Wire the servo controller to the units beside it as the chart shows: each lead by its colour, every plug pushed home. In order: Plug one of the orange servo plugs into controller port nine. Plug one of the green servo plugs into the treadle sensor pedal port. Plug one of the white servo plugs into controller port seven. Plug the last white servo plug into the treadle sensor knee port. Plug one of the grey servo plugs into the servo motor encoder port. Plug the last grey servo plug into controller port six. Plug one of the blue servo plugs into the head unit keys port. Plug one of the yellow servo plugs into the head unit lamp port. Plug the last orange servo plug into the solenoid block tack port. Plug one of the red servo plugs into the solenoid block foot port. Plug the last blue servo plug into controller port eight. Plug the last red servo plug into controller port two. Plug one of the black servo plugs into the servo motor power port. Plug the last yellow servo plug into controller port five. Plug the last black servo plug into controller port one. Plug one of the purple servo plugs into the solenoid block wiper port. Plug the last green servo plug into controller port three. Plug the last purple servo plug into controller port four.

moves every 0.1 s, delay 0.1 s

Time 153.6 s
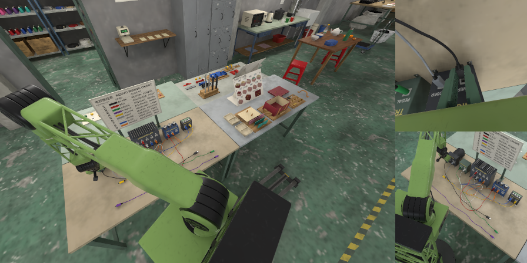C549 R319756376480594528417500444015e351583350

hold
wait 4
R499500501
R499500501501500499500
R499500502501500498500
R498500503
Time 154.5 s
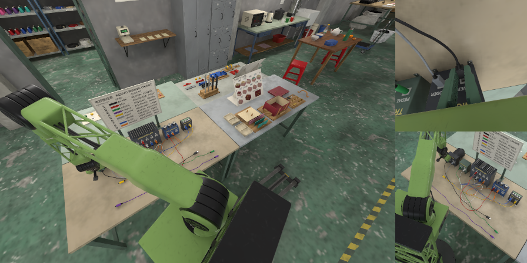C549 R319756376481594529417501444015e351583350

R497500505
R497500505
R496500505
R496500505
R495500506
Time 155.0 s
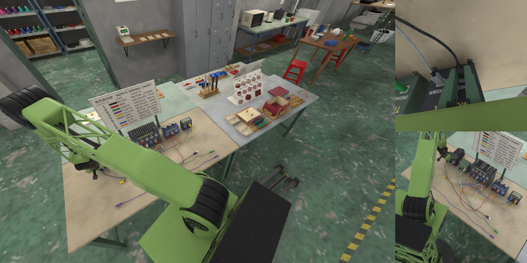C549 R318756378482594529417502444015e351583351

R495500506
R494500507
R493500508
R495500506
hold
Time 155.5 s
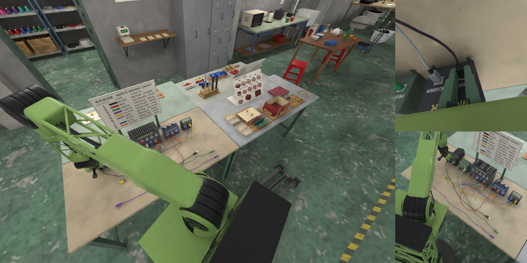C549 R317756380483594528417502444015e351584352

hold
R497500502
R499500500501500501510
R500500499501500501509
hold
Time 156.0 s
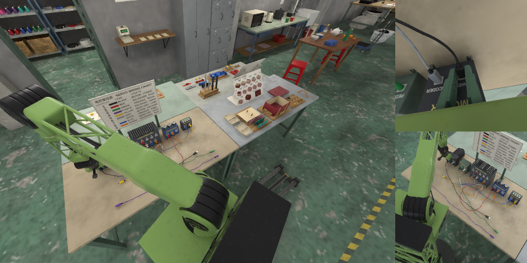C549 R317756380482594529417501444024e352584351

hold
hold
R501495498
R503489496
R507479492500497500500
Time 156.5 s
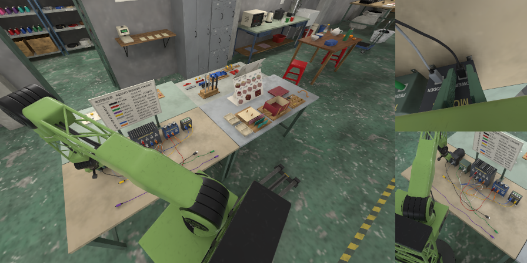C549 R317754379482594529417501444024e352581351

R511474489500494500500
R514479489500489500500
R517489489500485500500
R518494490500483500500
R520494488499481500500
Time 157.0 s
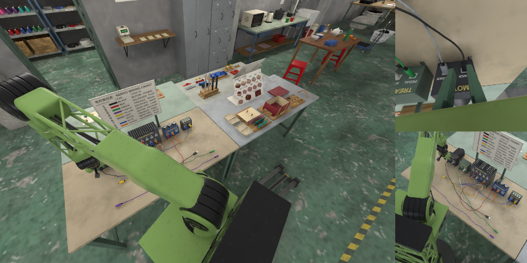C549 R325745373475594525431501427024e356571351

R521494487499478500500
R522495488500476500500
R523496488500475500500
R523498488499475500500
R522500489499475500500
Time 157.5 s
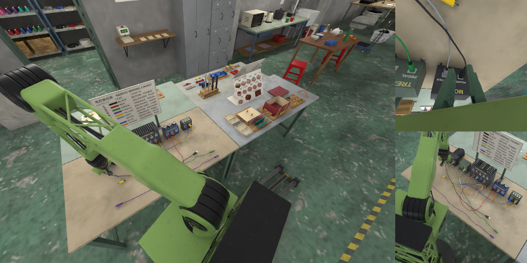C549 R336742367468594513465501406024e360567356

R522501490499475500500
R523503489500475499500
R523506489500475500500
R523509488499474500500
R523512489499475500500
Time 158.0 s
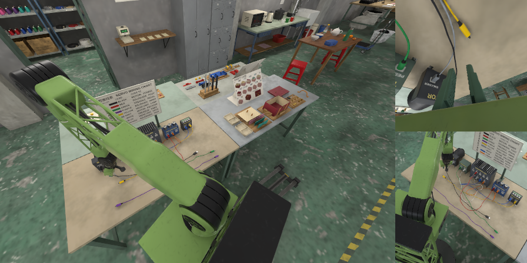C549 R348744361466594497512501401024e364568365

R523515489499476500500
R520519489500479500500
R516521492500484499500
R509518495500490499500
R504514498
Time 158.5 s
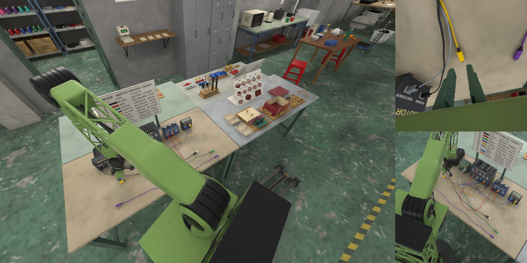C549 R359754355470594484549501413024e365580374

R501508500499499500500
R501503500
R501501500500500500500
R500500499
hold
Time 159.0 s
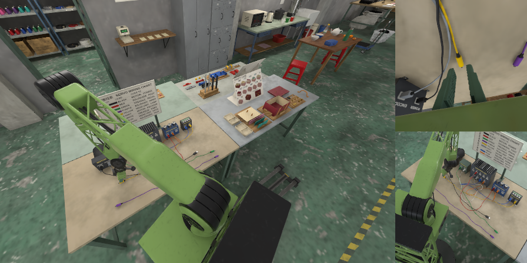C549 R360756355470594483550500414024e365582375

hold
hold
R500504500
R499509501500501500500
R498515500
R497518499500501500500
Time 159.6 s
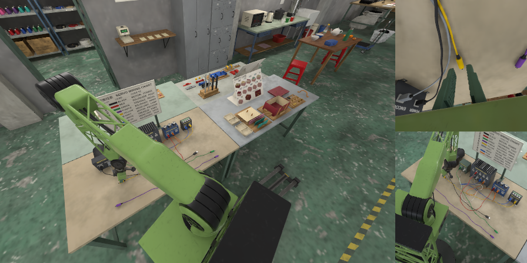C549 R359759355470594483550500413024e364584375

R497515499500501500500
R498511500
R499505500
R499503499
R499501499500500500476
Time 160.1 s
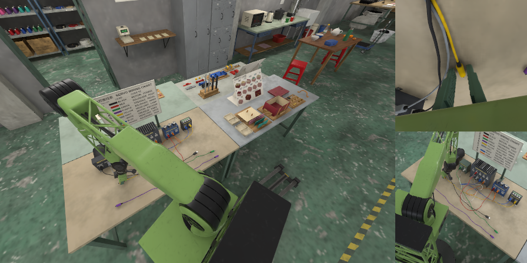C549 R358765355470594483549500413024e362591375

hold
hold
hold
hold
hold
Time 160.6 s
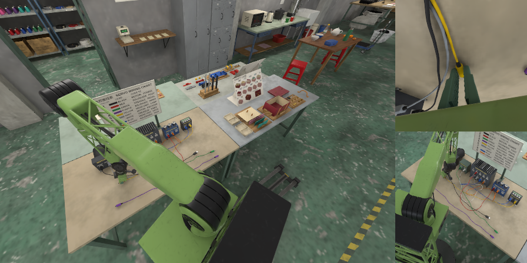C549 R358765355470594483549500413012e362591375

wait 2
R501494501500502500500
R502486501500504500500
R504474503500507500500
R507464507500512500500
R514454513500518500500
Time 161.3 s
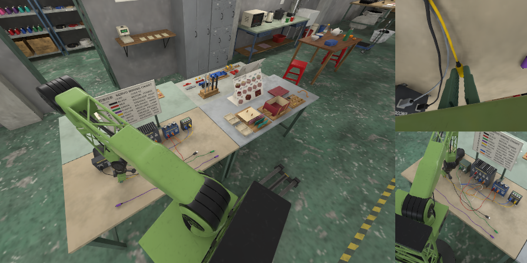C549 R359757356469594486541500409012e365581375

R519450517500522500500
R519454518500521500500
R516463516500518500500
R511475510500512500500
R507485506500507500500
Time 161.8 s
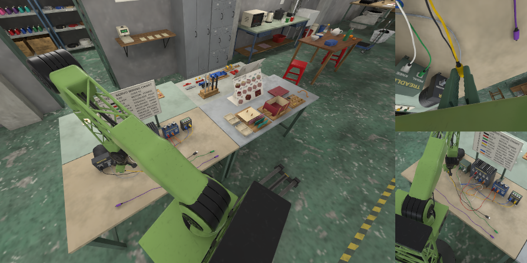C549 R367735364465594497509500400012e375561376

R503493503500504499500
hold
hold
hold
hold
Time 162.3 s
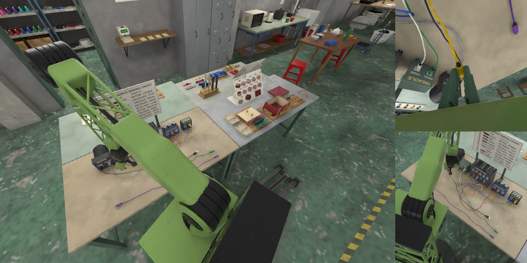C549 R369731365466594499502500400012e377557376

hold
B500501497
B501504487
B503508472
R500500501 B505513458
B505518446
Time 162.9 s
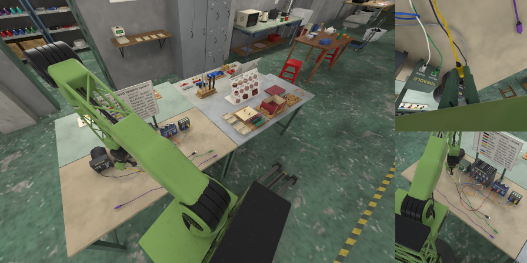C549 R369731365466594499502500400012e377557376

B505521437
B505523431
B503524428
B502524427
B502522431
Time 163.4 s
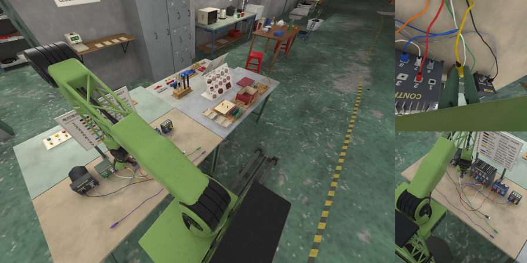C549 R369731365466594499502500400012e377557376

B500520437
B498517446
B499514458
B499509472
B499504486
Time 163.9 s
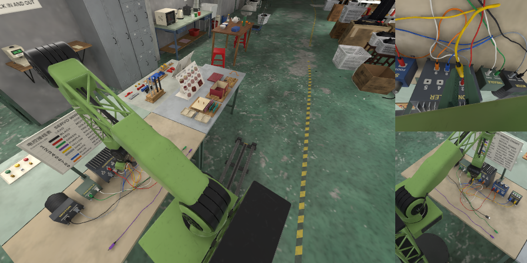C549 R369731365466594499502500400012e378557376

hold
hold
hold
hold
hold
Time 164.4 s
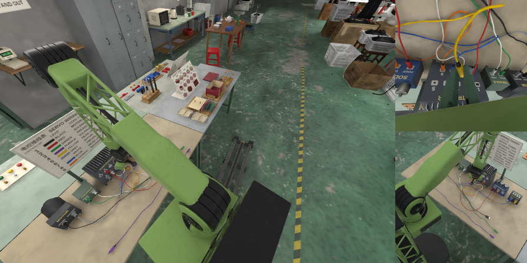C549 R369731365466594499502500400012e377557376

R499501504500502500500
R498502510500506500500
R496505519500511500500
R495508527500516500500
R492510535500520500500
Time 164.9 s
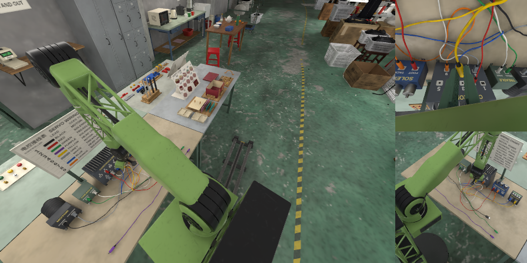C549 R368732370466594502493500400012e378558377

R489512539501523500500
R482515534501520500500
R477516525501515500500
R479512515500508500500
R485505509
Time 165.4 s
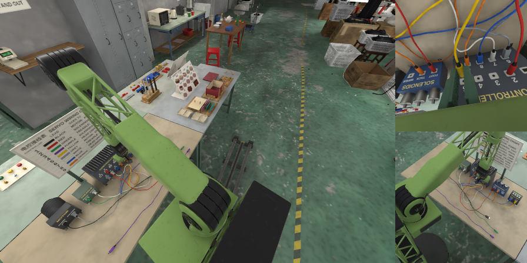C549 R361739387469594514459500409012e377564381

R492500504
hold
hold
hold
hold
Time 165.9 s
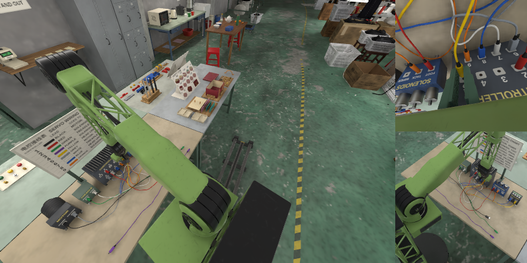C549 R356741389469594514457500410012e376565381

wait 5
R499500500
R498500501500501499500
R497500502
R496500502
R495500502
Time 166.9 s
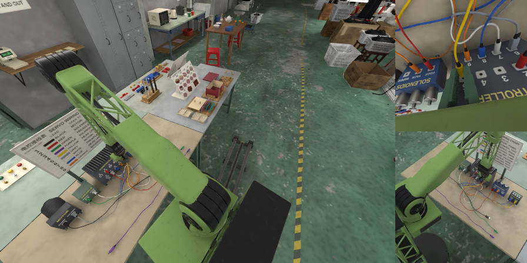C549 R355741390470594515456500410012e375565380

R495500502
R495500502
R495500502
R494500503
R493500503
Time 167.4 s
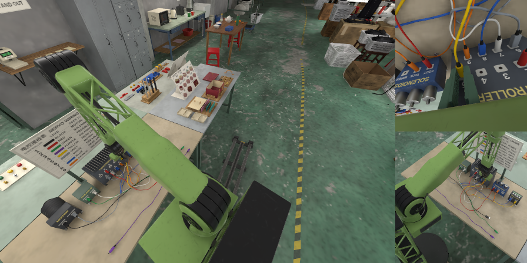C549 R354741391471595514456500410012e375565380

R492500504
R491500504
R493500503
hold
hold
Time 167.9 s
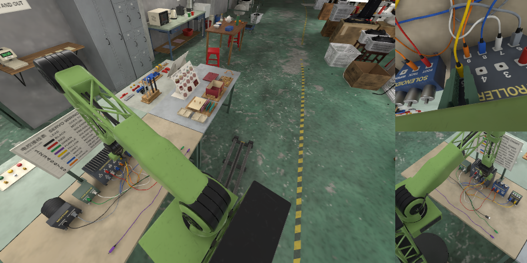C549 R353741391472595514456500410012e375565380

R497500501
R500500500501500502512
hold
R500500499
hold
R501499500
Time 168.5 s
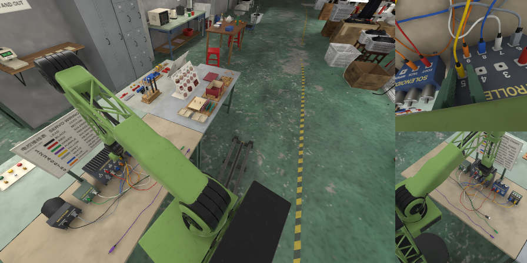C549 R353741391470594515456500410024e375565380

R503495499
R505489498
R511480498501503501500
R520474499501507501500
R532479503500514500500
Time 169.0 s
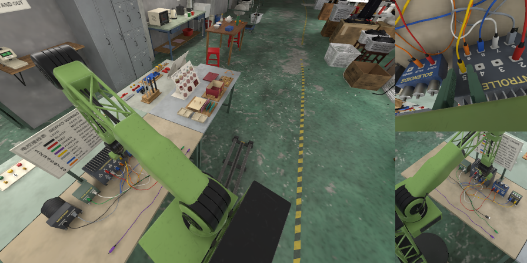C549 R358733391470594517451500413024e379558379

R541487508500521500500
R545494511500525500500
R546496512500526500500
R546498511500526500500
R547501511500526499500
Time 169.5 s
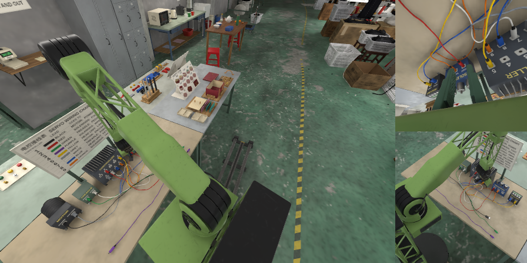C549 R379729395478594527421500438024e385554384

R547506511500525499500
R547511511500525499500
R547516511500526500500
R547520510500526500500
R547524510500526499500
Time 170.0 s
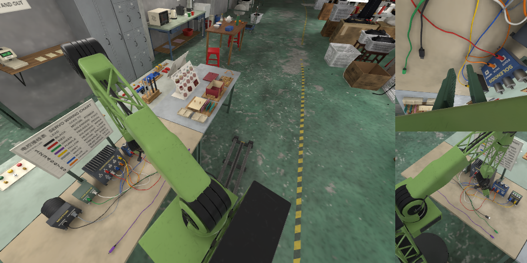C549 R407735402495594534401499487024e393563399

R546526510500526499500
R545526510501525499500
R544526509501524500500
R537526507500520500500
R528526506500515500500
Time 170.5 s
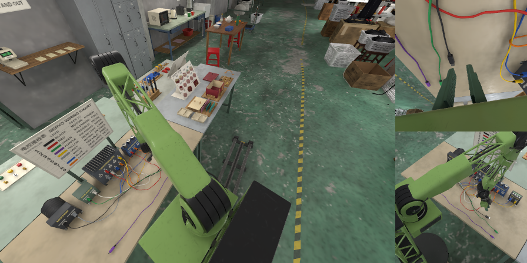C549 R431749407510594533405500531024e401580415

R516521503500509499500
R506515501500504499500
R501507500
hold
hold
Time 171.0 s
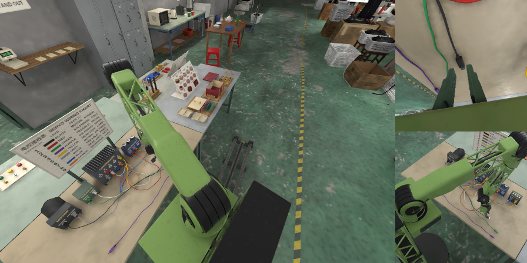C549 R435756408514594532408500539024e403588419

hold
hold
R500504500500499500500
R500509501500497500500
R501515503500496501500
R501518504500496501500
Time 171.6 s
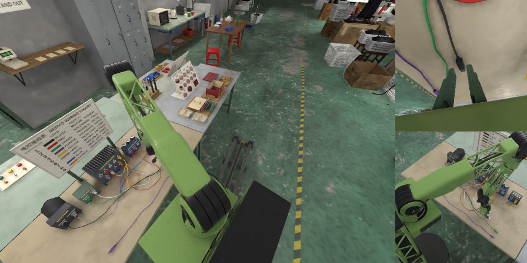C549 R435760408512594532407500536024e403592421

R502516504
R501511503500499500500
R501506502
R500503501500500500476
R500502500
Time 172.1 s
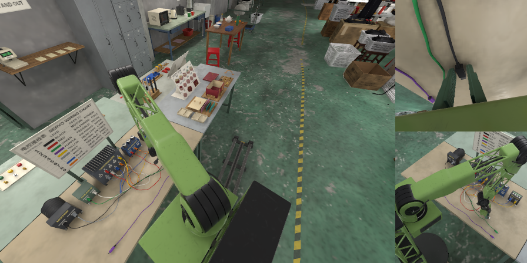C549 R436765410511594532406500534024e404598423

hold
hold
R500499500
R500494499500498500500
R498487498500496500500
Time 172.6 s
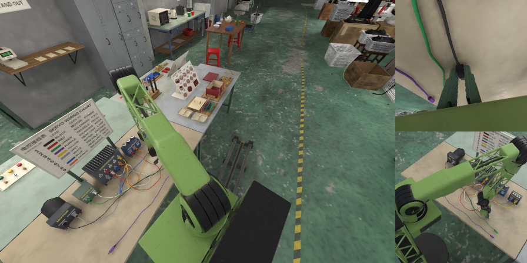C549 R436765410511594532406500534015e404598423

R492478493500492500500
R483471487500487500500
R468475477500482500500
R454483469500479500500
R447488464500477500500
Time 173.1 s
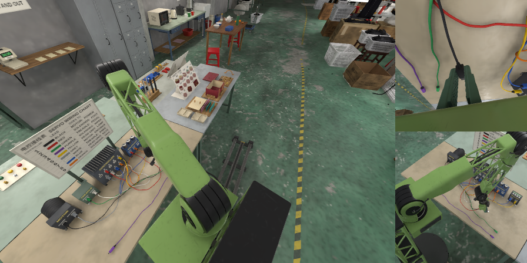C549 R425753402503594534401500511015e398587415

R446488463499477500500
R447488464499477500500
R446489464500477500500
R446489463500477501500
R446488463500477501500
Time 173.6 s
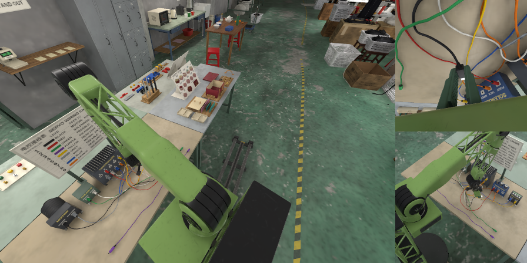C549 R393746380488594532407500463015e371577381

R447488463499477500500
R446488463499476500500
R446488464500476501500
R447489463500477500500
R446489464499477500500
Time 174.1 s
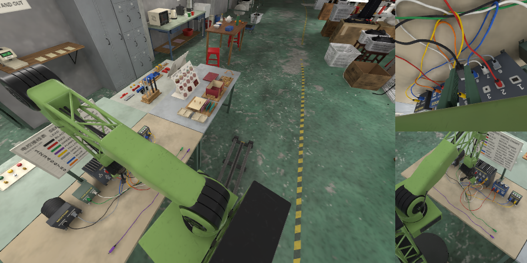C549 R364740359475594524432501427015e359567354

R448492468499478500500
R454501483500482501500
R462509498500487501500
R474509506499492500500
R484504507
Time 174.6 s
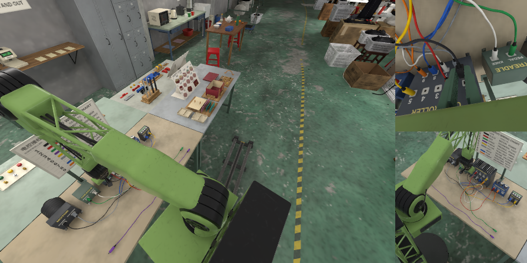C549 R343740351470594515455500411015e356565344

R492501504
hold
hold
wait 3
R500499501501500500500
R499499502502500500500
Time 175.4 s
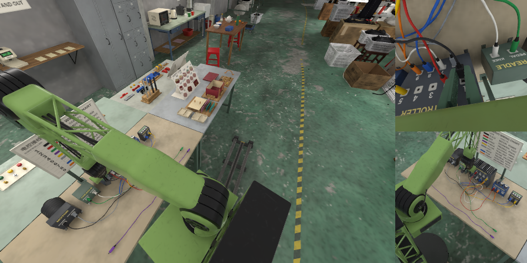C549 R340741353470594515456500410015e356566345

R497500503
R495501503
R495500503
R495500502
R494500503
